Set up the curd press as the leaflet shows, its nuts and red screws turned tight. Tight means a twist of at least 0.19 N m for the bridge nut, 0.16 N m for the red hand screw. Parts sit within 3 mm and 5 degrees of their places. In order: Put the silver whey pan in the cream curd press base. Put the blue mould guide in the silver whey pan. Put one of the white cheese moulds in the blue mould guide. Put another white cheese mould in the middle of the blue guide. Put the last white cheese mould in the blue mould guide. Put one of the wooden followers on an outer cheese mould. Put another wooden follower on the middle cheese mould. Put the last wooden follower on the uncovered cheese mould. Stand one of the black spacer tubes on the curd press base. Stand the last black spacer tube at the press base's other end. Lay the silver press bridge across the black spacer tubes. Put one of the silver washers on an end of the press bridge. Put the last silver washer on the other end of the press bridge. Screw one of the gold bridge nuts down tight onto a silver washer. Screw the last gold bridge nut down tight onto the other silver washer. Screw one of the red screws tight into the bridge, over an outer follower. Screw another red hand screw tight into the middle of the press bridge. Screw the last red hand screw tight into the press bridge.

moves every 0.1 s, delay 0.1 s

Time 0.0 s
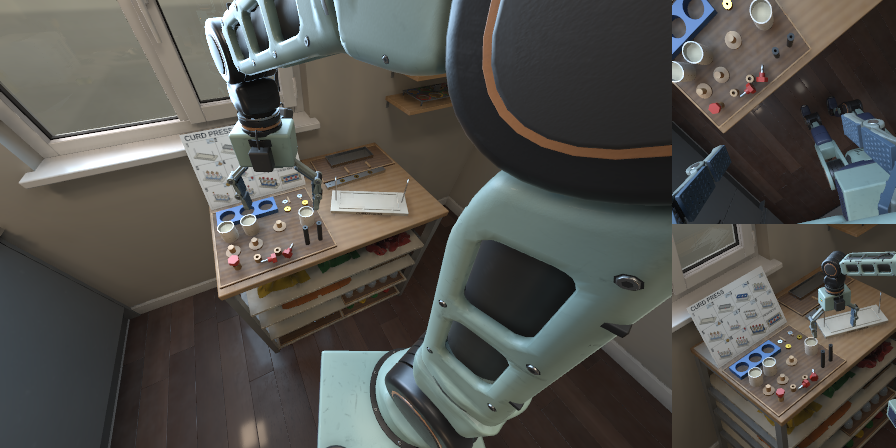C549 R470588340500600500600500499138e523501272

hold
B503498504
B511493514
B523486528
B534479542
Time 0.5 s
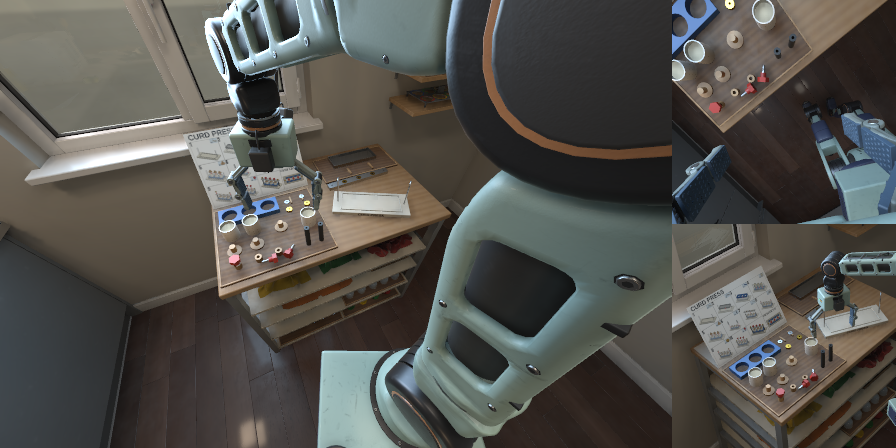C549 R470588340500600501600500499138e523501271

B542475552
B548472559
B552470563
B551470563
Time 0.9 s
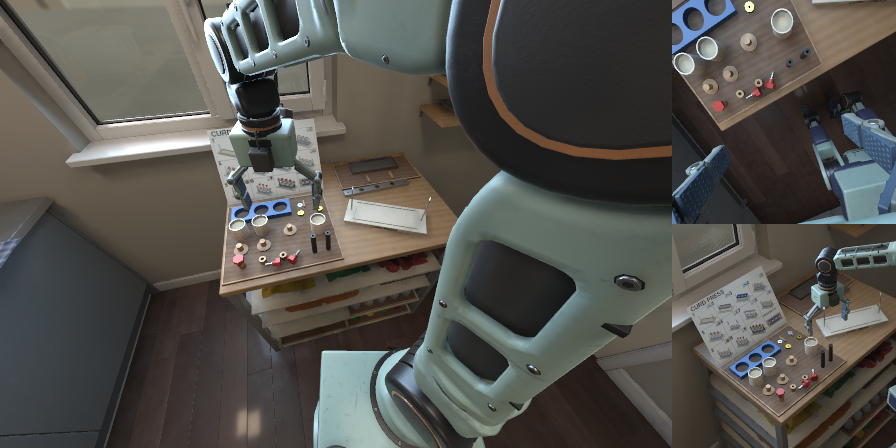C549 R470588340500600500600500499138e522501269

B549472561
B544475555
B537478547
B527484533
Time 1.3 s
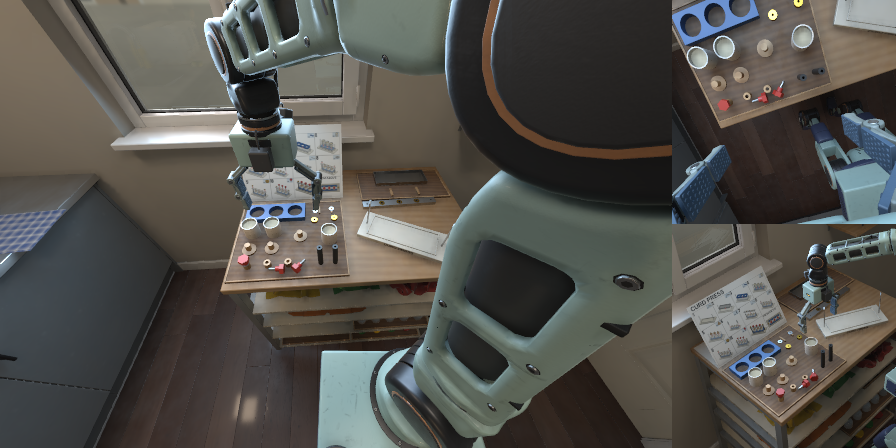C549 R470588340500600500600500499138e522501270

B516490520
hold
hold
hold
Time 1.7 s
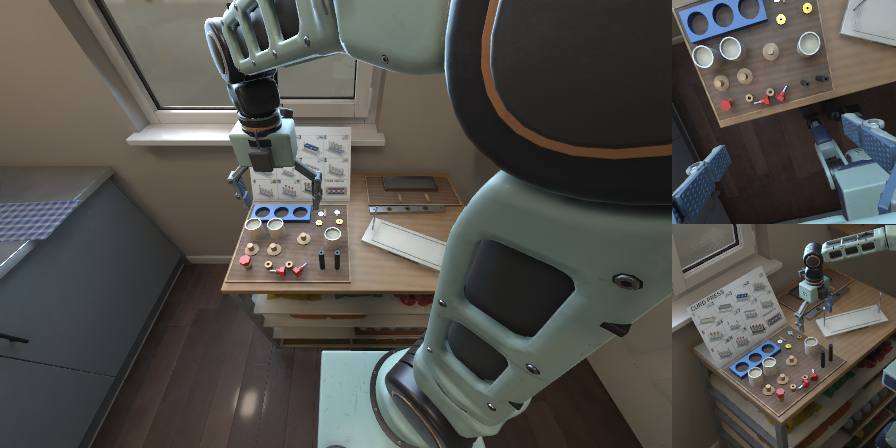C549 R470588340500600500600500499138e523501272

hold
hold
hold
R513498504500507500460
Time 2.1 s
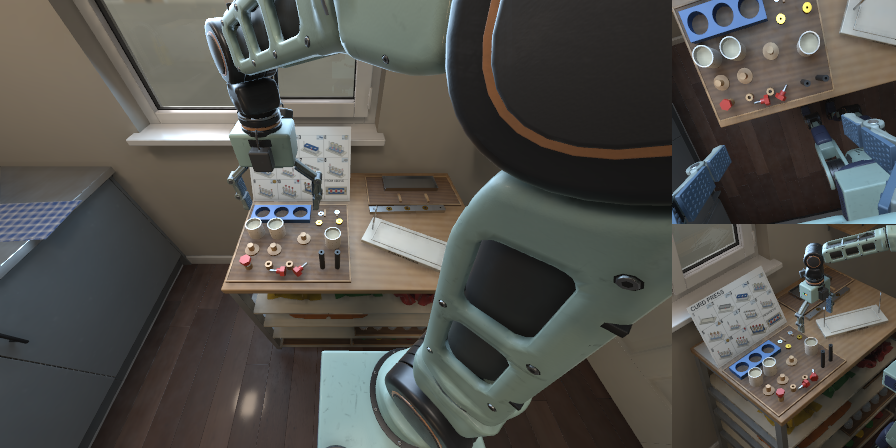C549 R470588340500600500600500499138e523501272

R527497510500514500460
R541499515500520500460
R548503517500524500460
R551509518500529500460
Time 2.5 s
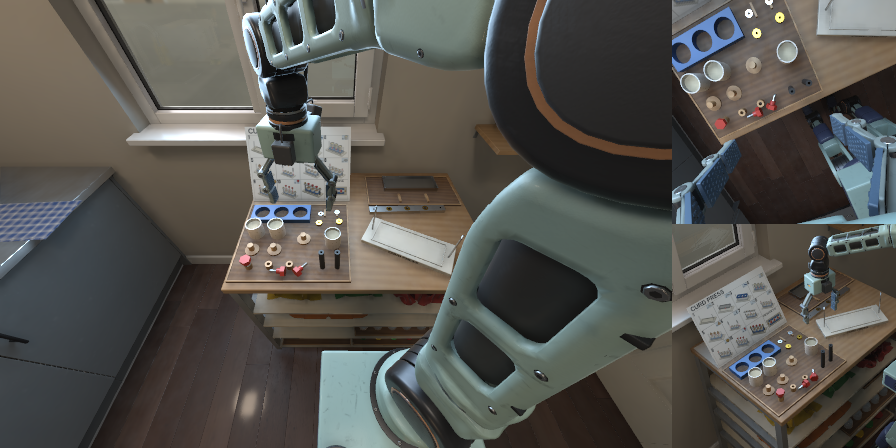C549 R485588345499600500596501472104e527501270

R550514518500533500460
R548520517500533499460
R547525517500533499460
R546527516500533499460
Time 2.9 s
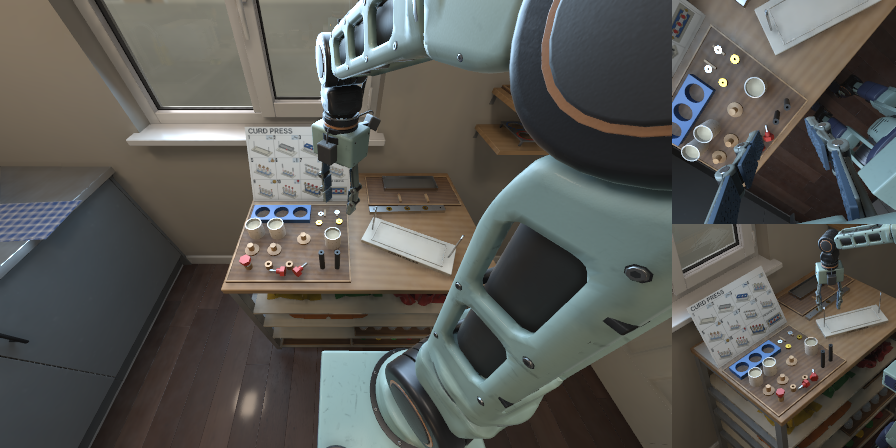C549 R504595352499600500575501434053e529501271

R544528516500533499500
R545529516500531499500
R544529516501528499500
R544528515501525499500
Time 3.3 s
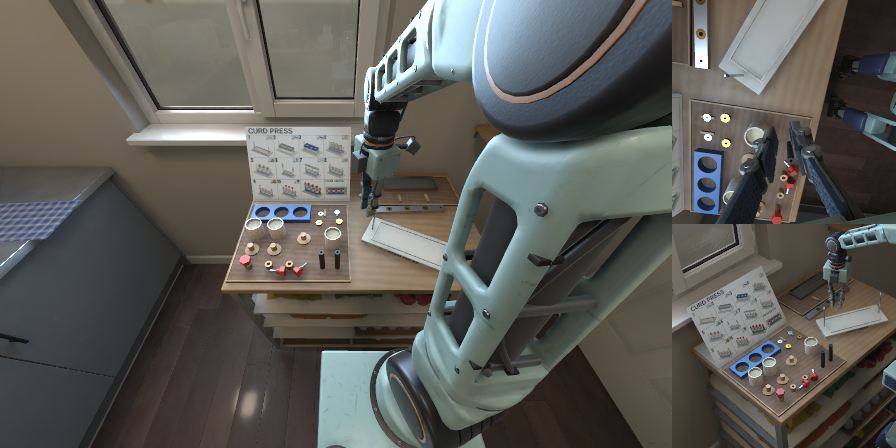C549 R524607359500600499536499407020e528502278

R541527514501524500500
R532522511501519500500
R522515508500513499500
R511507504500507499500
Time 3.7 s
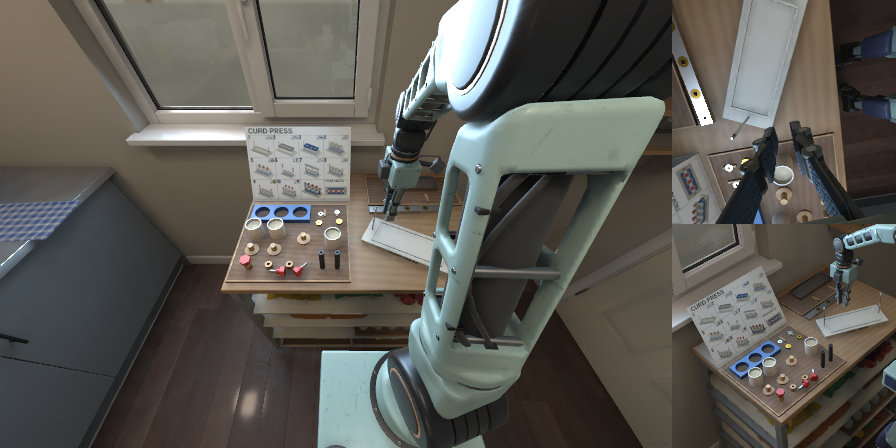C549 R539618364499600500505500400020e528505288

hold
hold
hold
hold
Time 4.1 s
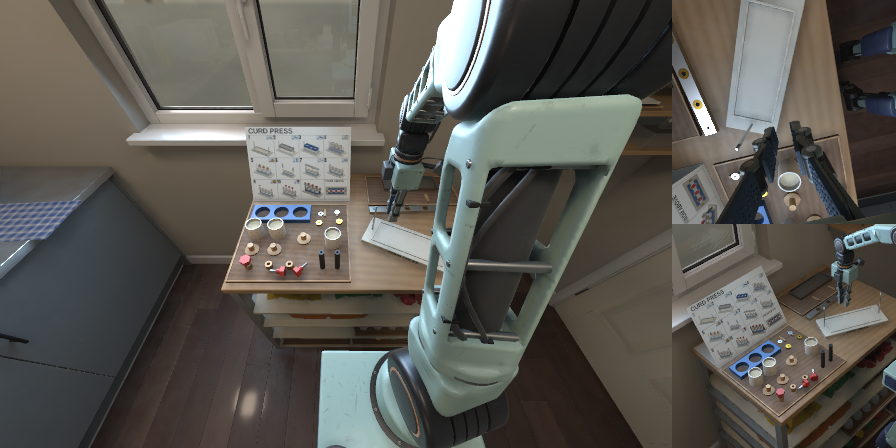C549 R541619365500600500501500400020e528506290

hold
R505498511502500500500
R511496523503500500500
R517496534503500500500
R521497542504500500500
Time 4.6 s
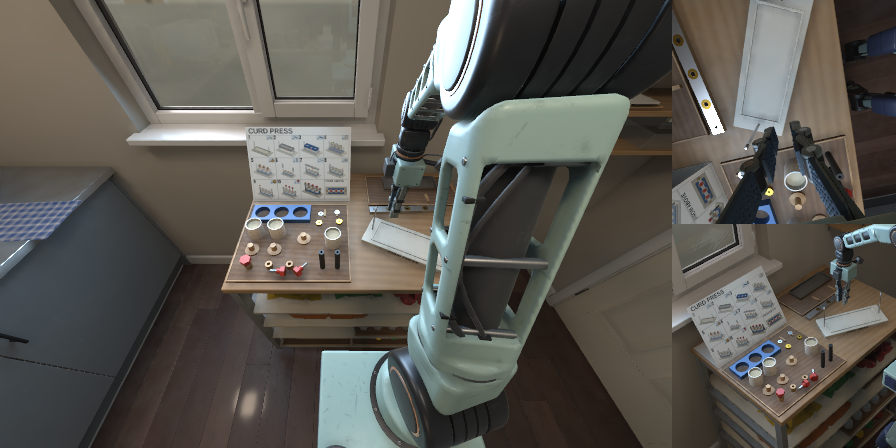C549 R543618370500600502501502400020e528507293

R523500545505500500500
R524502546506500500500
R523505545507500500500
R523507546508500500500
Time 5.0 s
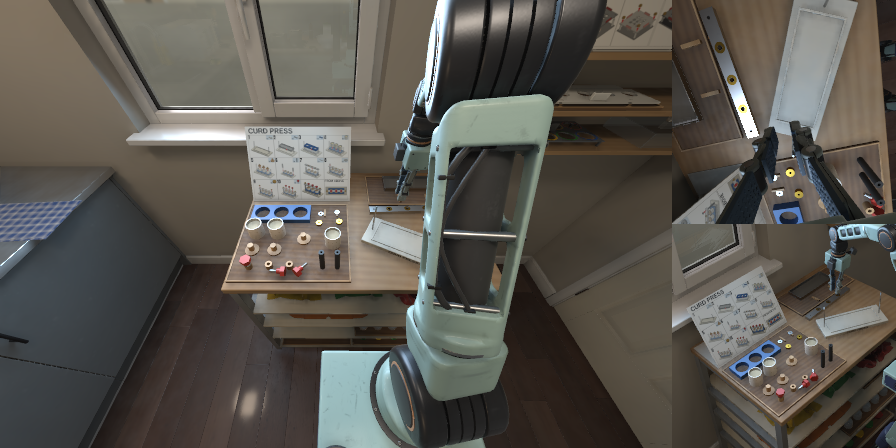C549 R554618391500600509501509400020e531515309

R523510545507500500500
R522512545507500500500
R522515545507500500500
R522517544507500499500
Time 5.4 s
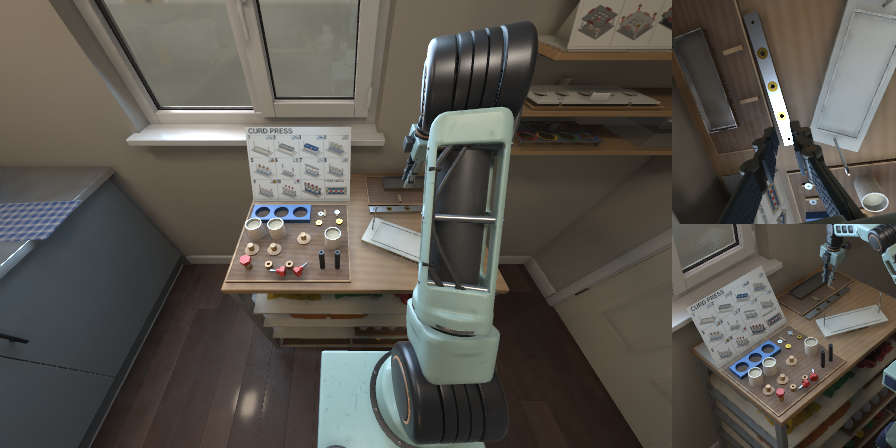C549 R563621408499599517501517401020e535523319

R522520542507500499500
R521522541507500500500
R519522539506500500500
R516521533506500500500
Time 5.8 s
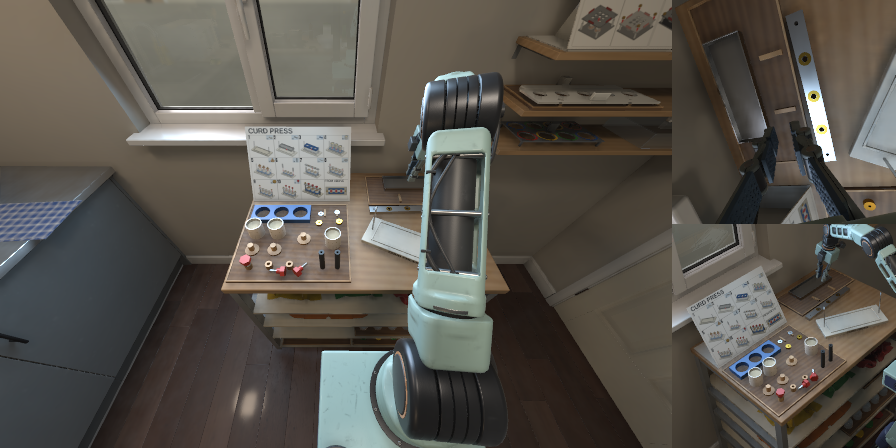C549 R572630427500597525501525403020e543537330

R510519523
R505516513
R501509506
hold
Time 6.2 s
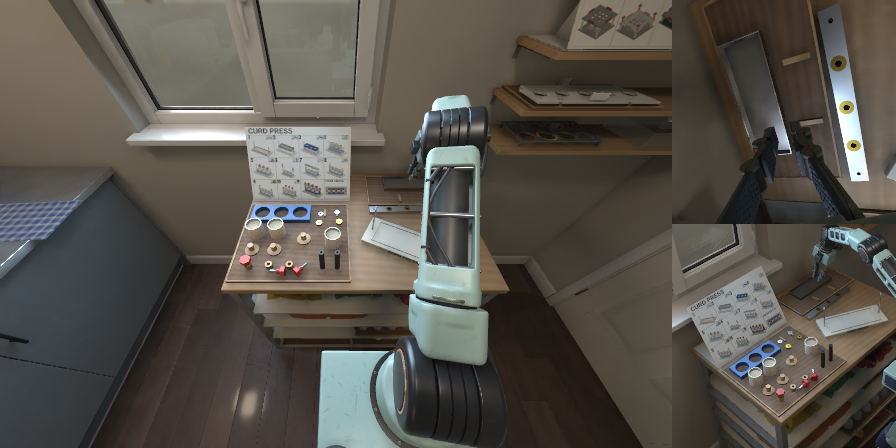C549 R577638437499596529501529404020e547548337

hold
hold
R504510503
R509521506
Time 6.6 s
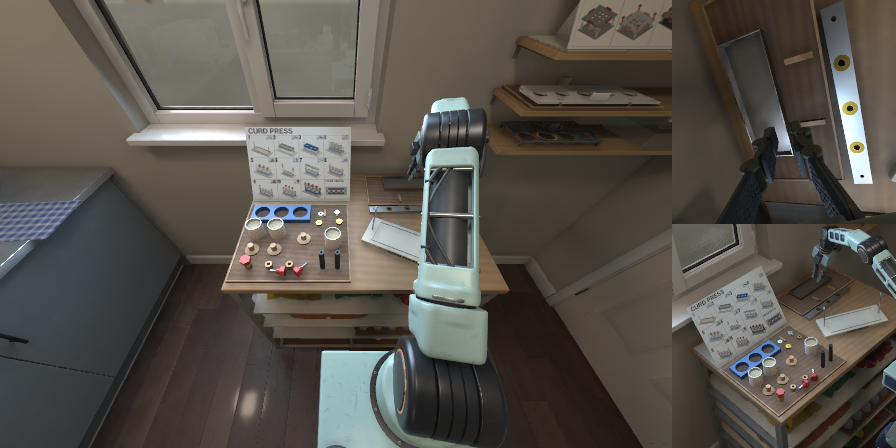C549 R577638437500595530501530405020e547548337

R513530509
R515534511501501500500
R513534511
R511530510
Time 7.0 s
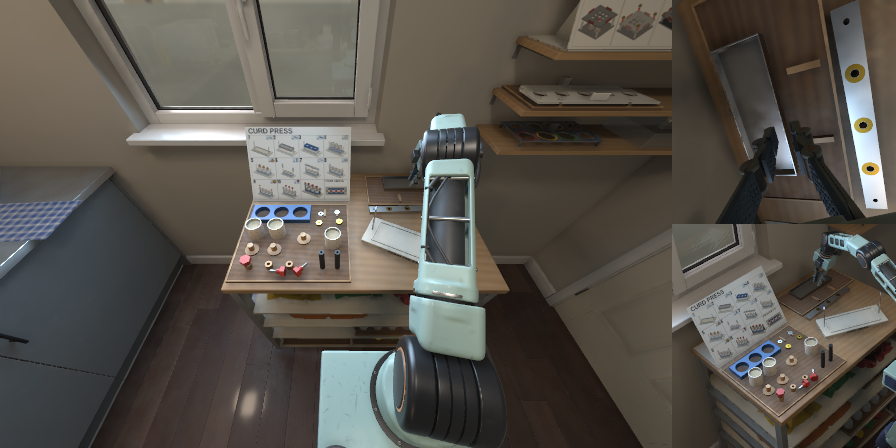C549 R582650441500595530500530405020e551559341

R507523507
R503517505
R501509503
hold
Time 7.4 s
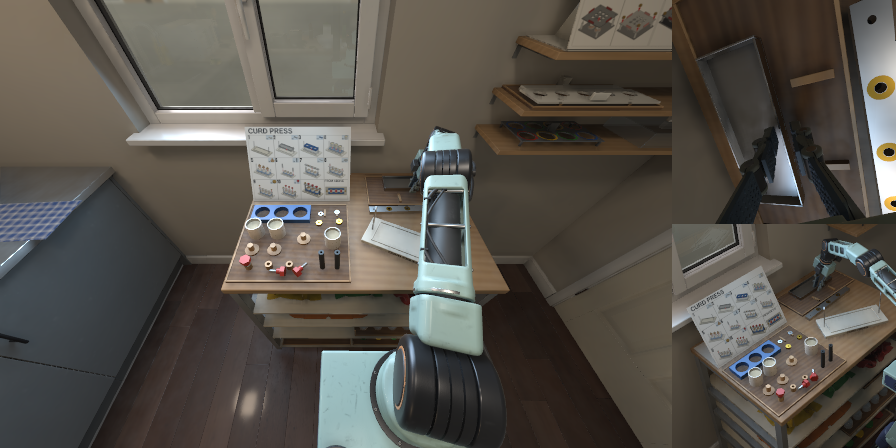C549 R585660444500595530500530405020e555570344

hold
R500500500500500500480
hold
R500500500
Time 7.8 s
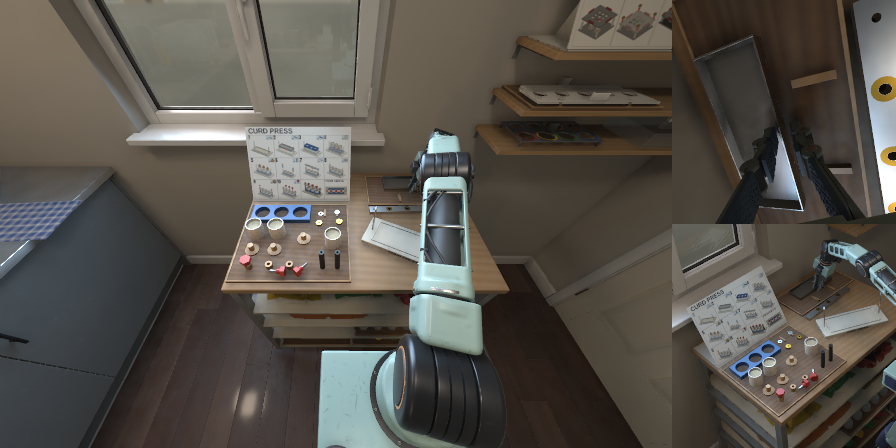C549 R585661444500595531500531405019e555571344

hold
hold
hold
hold
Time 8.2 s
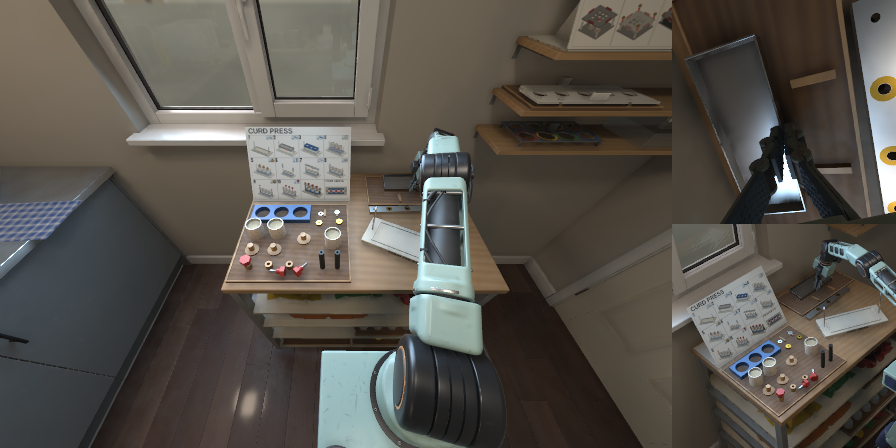C549 R585661444500595530500530405003e555571344

hold
R498491493
R496482484
R493477470
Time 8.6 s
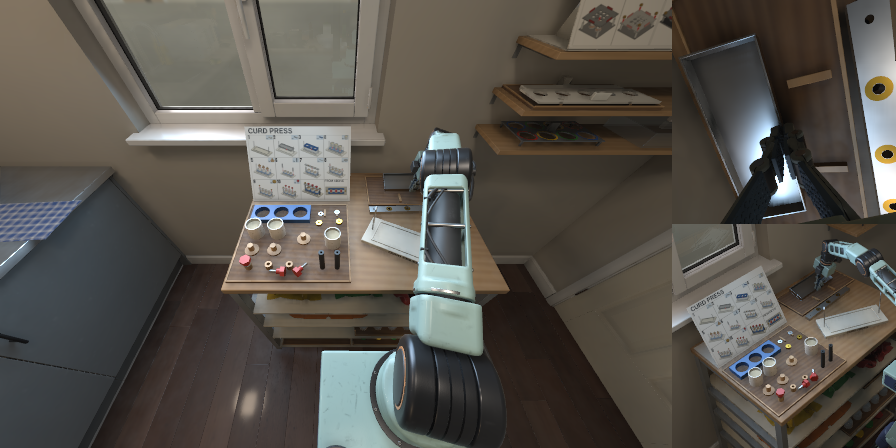C549 R584660442500595530500530405003e554569343

R490480457
R488485451498503500500
R487489448495507501500
R488493448491513502500
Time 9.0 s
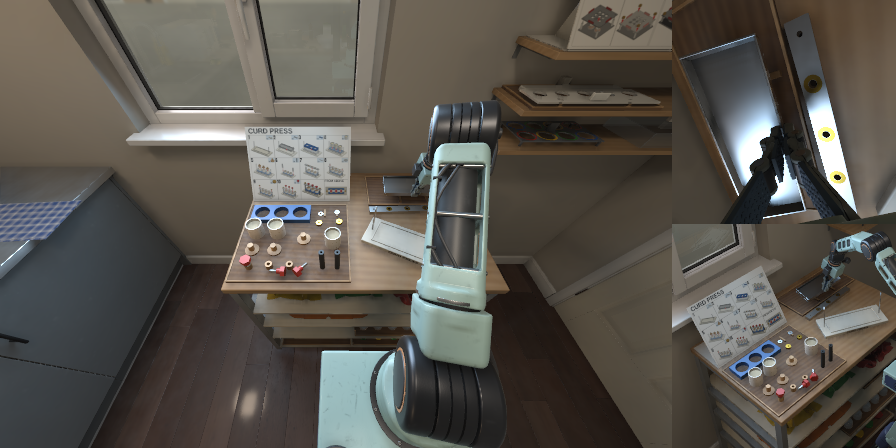C549 R580652424501595530497530405003e549544335

R489494447489517503500
R488495447489518503500
R487497445490518503500e477481486
R486498446490517503500e479483486
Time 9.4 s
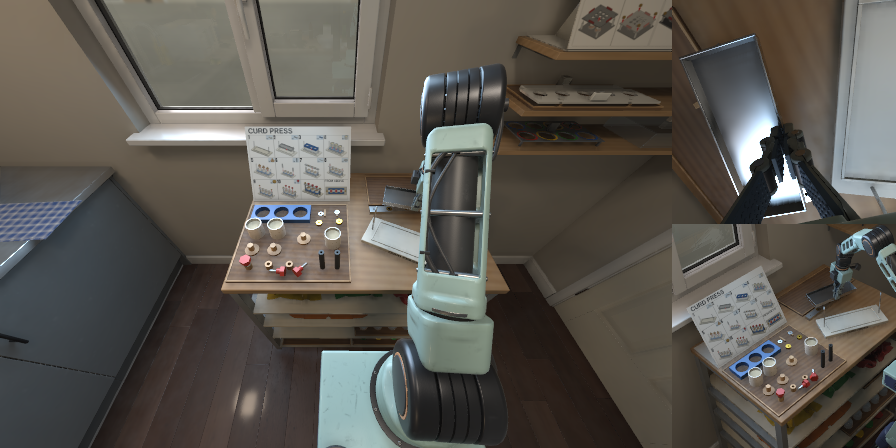C549 R574650398503599514469514406003e537530325

R485498448490516502500
R484499449493511501500
R481501449
R480501451
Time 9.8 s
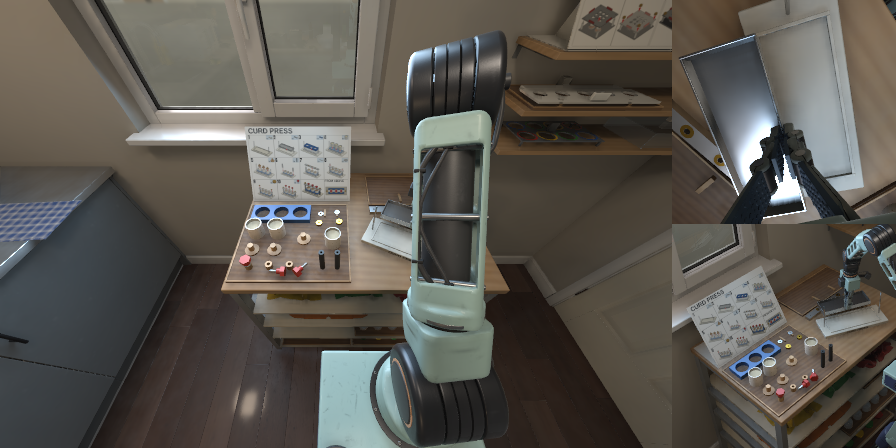C549 R568650378502600505455506411003e532524320

R480502455
R486506470
R492510485
R497508495
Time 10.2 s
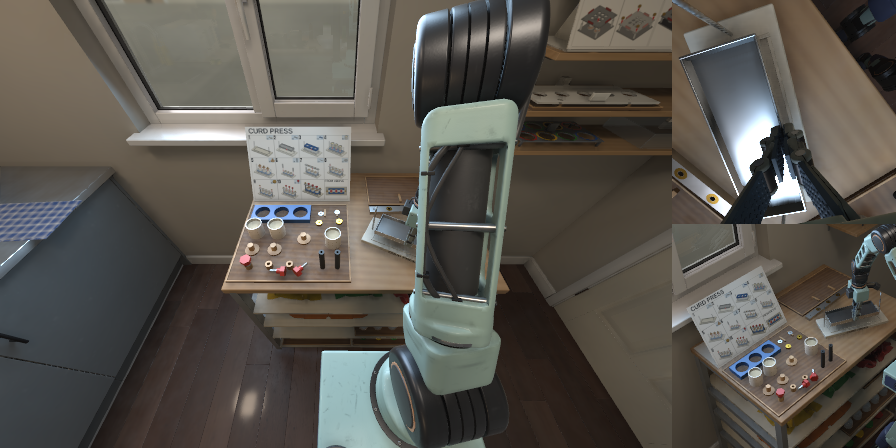C549 R561653362502600505455505411003e529516310

hold
hold
hold
R500501501502500500500
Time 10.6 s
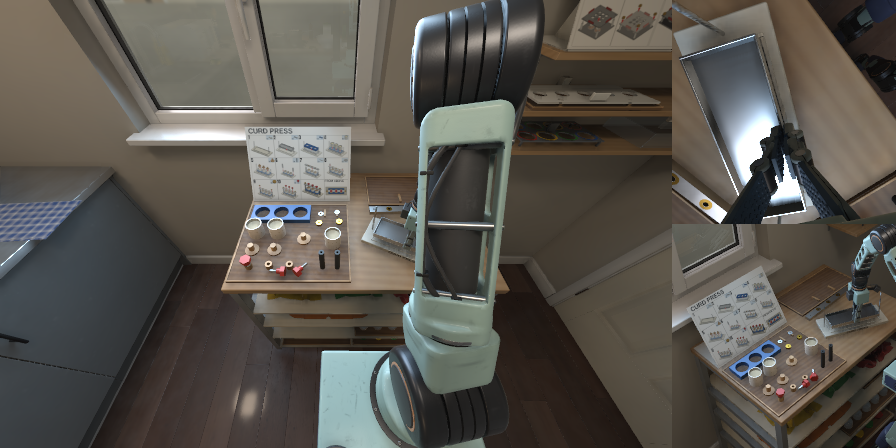C549 R560654362502600504455504411003e529517311

R500503501503500499500
R501504500504500499500
R500504500504500499500
R500504501504500499500
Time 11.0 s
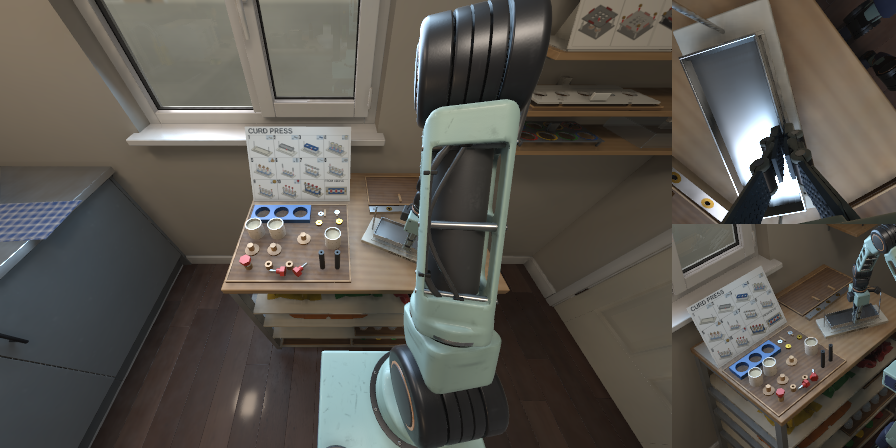C549 R561655362503600508455509411003e530516310

R500504501503500499500
R501504500502500499500
R500504500
R500504500501500500500
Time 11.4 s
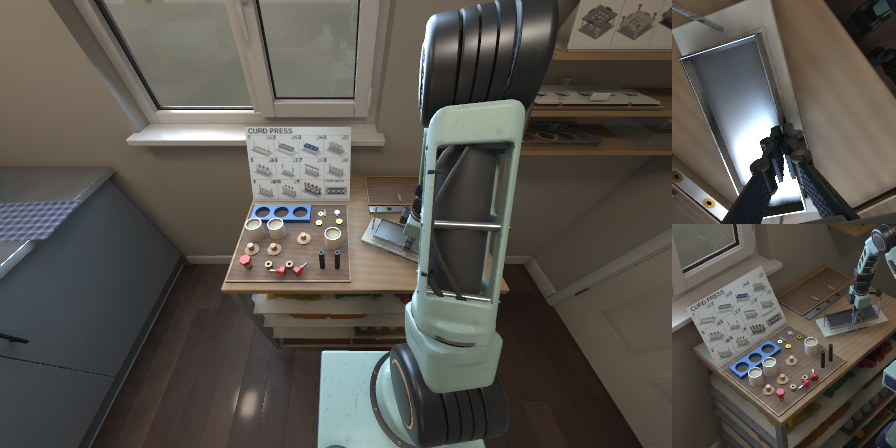C549 R561657362504599512455512412003e531516310

R500504500
R500499500
hold
hold
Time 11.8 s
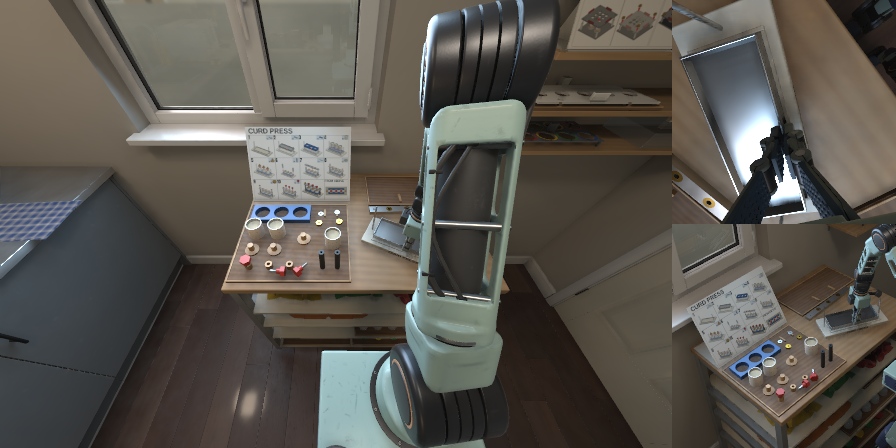C549 R561658362504599512455513412003e531516310

R500499499
hold
hold
R500499498
R501499496
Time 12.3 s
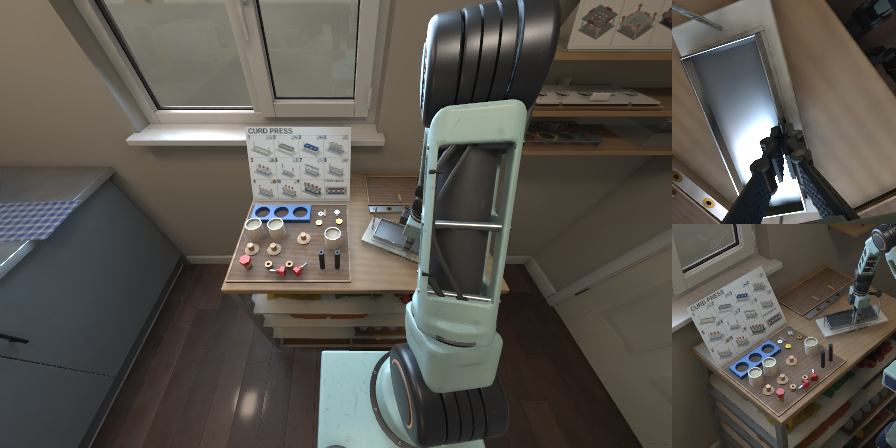C549 R561658362504599512455512412003e531516311

R501499497499500500500
R501500499496500501500
R500502501495500500500
R499503502497500500500
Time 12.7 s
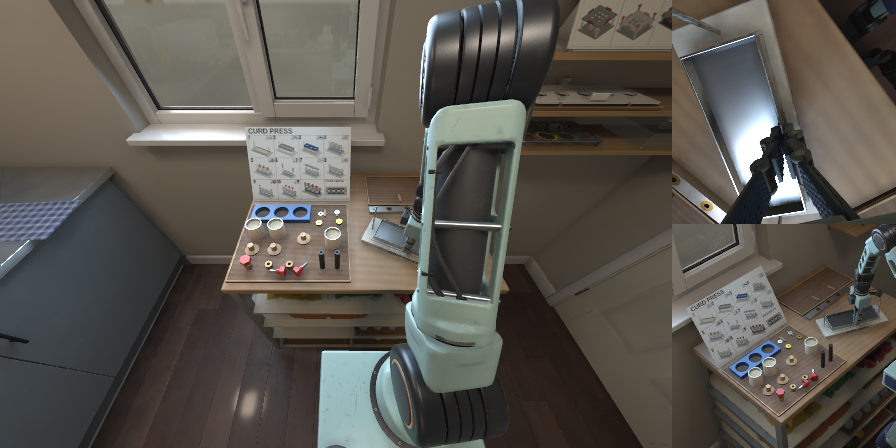C549 R561658361503600509455510411003e531517311

R500502501499500500500
hold
hold
R500499500
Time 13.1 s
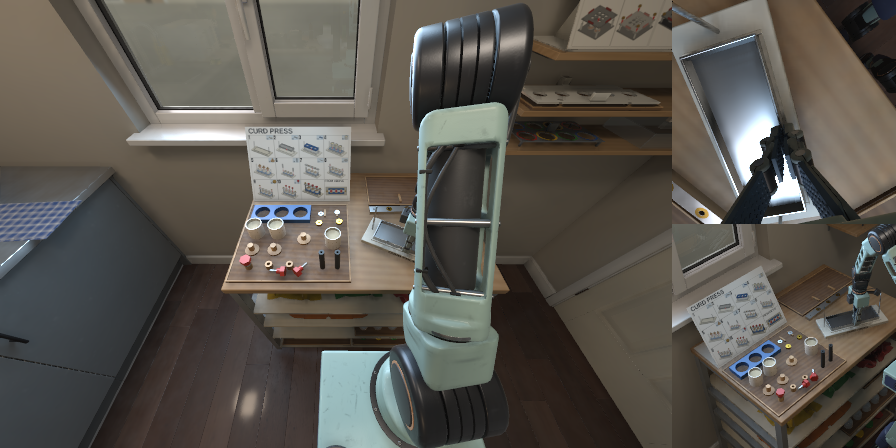C549 R561658362503600505455506411003e530519313

hold
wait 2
R500500500500500500510
R500500500500500500508
hold
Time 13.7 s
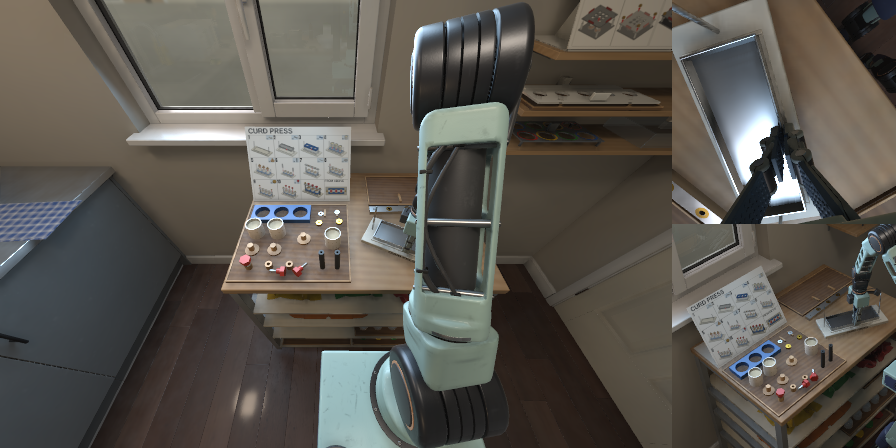C549 R561658362503600506455506411007e530519313

hold
hold
hold
R494493502500497500500
R486486505500493500500
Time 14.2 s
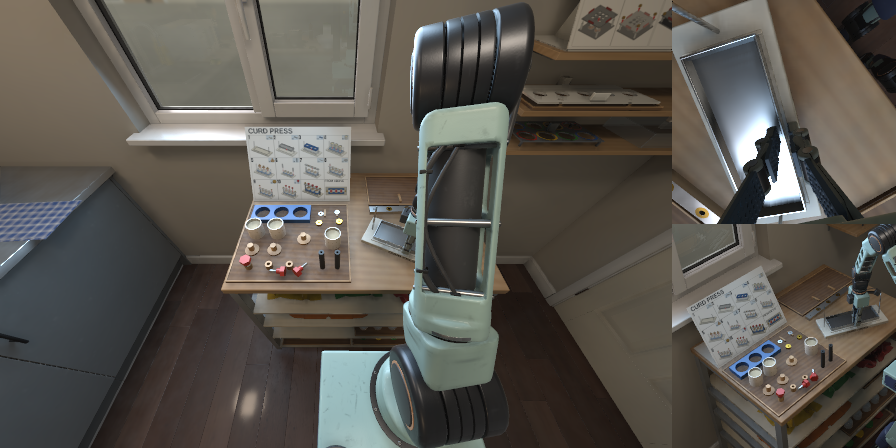C549 R561658362503600506455506411014e530518313

R472482511499486499500
R460482516499480499500
R454483519499479499500
R453484519499479499500
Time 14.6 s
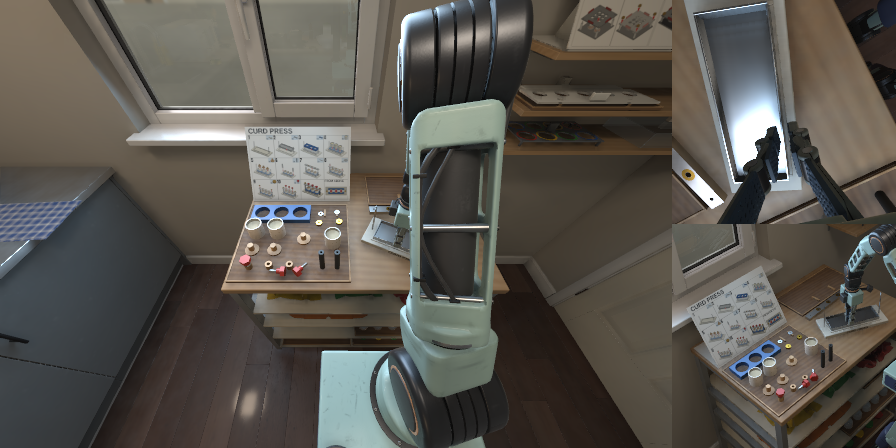C549 R550651366502600506473506404014e525516309

R453486519499480499500
R453487519499480500540
R452489519498477500540
R453490519499473500540
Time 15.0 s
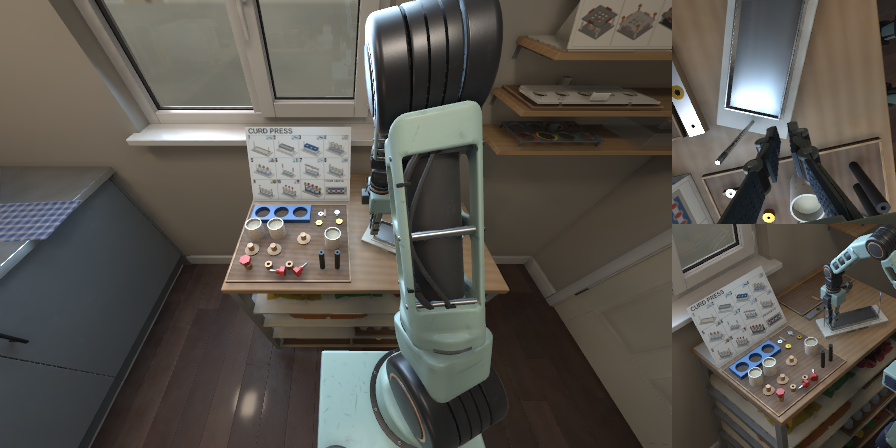C549 R529645374502600505503505400014e517516307

R453492519499472500540
R452492520499472500540
R451494520499474500540
R451496520499475500540
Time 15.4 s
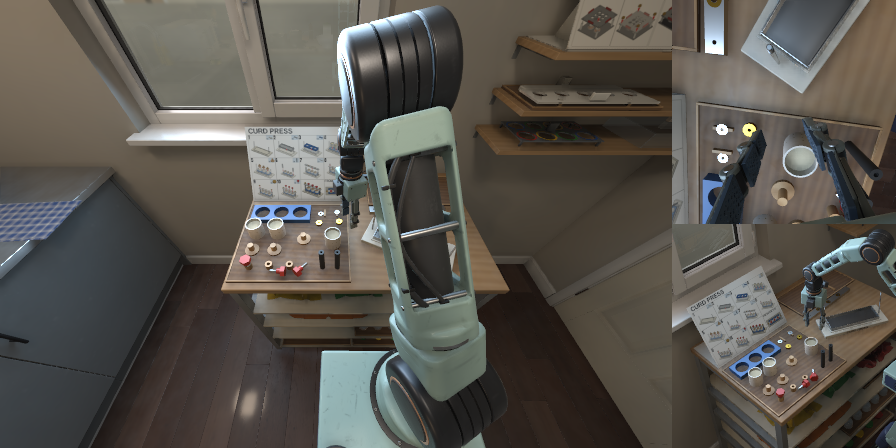C549 R508641383502600503543502410061e512519310

R452498519499475500535
R451499520499473500500
R451502520500472501500
R452504519500474501500
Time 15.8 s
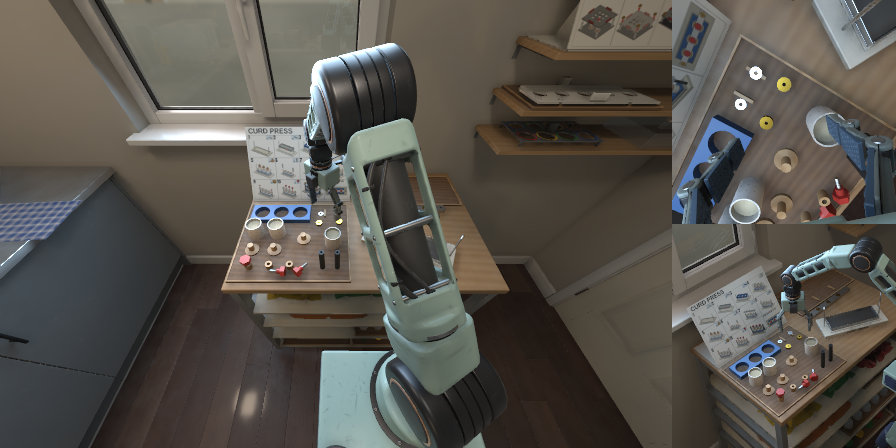C549 R487639391502600502575500433110e506526316

R452507519500476500500
R451509520500479500500
R452512519500480501500
R455514519500480501500
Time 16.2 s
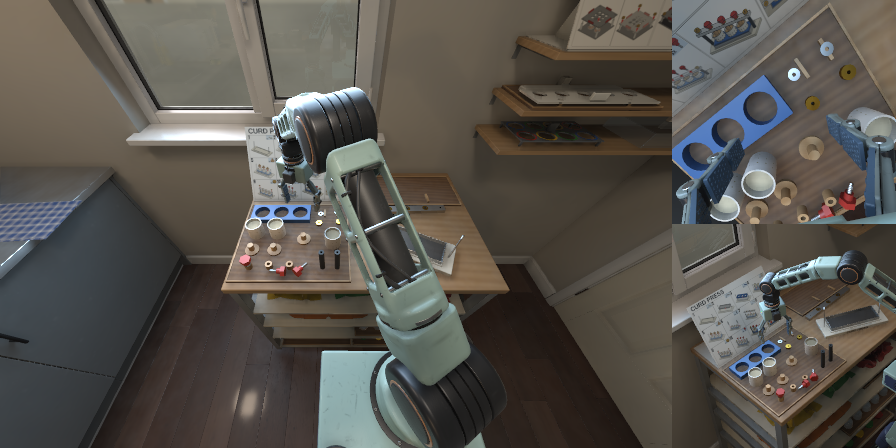C549 R466642399502600501594499465110e498539324

R456516518500479501500
R461516516500481501500
R475516511500488501500
R488515506501494501500
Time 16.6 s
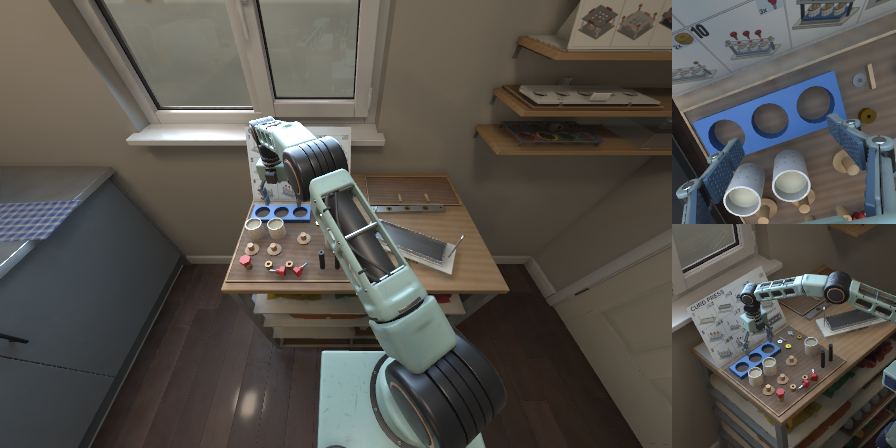C549 R448648406501600500600499494110e490561332

hold
R499502501
hold
hold
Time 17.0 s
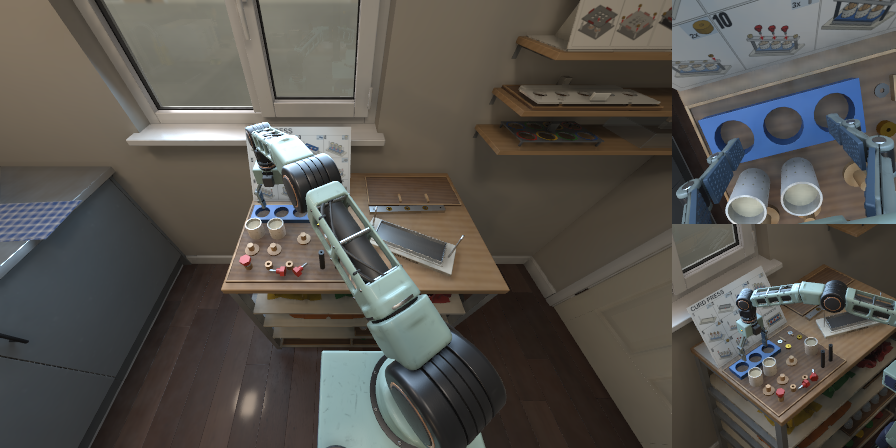C549 R444652408500600501600500500110e489567333

R500506500
R500514500
R499520500
R499520500
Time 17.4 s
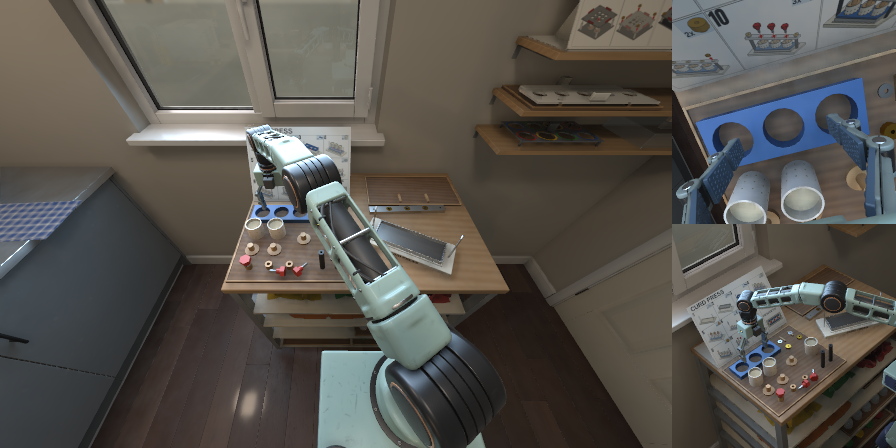C549 R444655408500600501600500500110e488568334

R500517499
R500512500
R500507500
hold
